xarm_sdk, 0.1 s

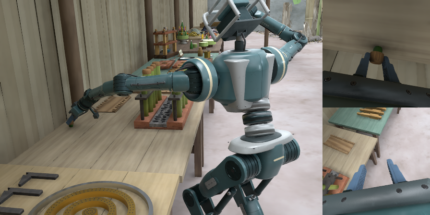R 483 -427 1138, 70 -20 -68, -21 -98 6, 50. L 672 580 773, 57 41 -71, -58 81 0, 30. Base. Camera -1023 1050 1350, 81 -50 -30, -53 -84 -5
right.set_servo_cartesian([483.3, -427.0, 1138.4, 174.7, -46.7, -8.4])
right.set_gripper_position(390)
left.set_servo_cartesian([672.1, 579.6, 772.9, 180.0, 45.0, -144.3])
left.set_gripper_position(233)
base.move(0.0, 0.0, 0.0)

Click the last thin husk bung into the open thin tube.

left.set_servo_cartesian([672.1, 579.6, 773.9, 180.0, 45.0, -144.3])
left.set_gripper_position(0)
base.move(0.1, 0.0, 0.0)
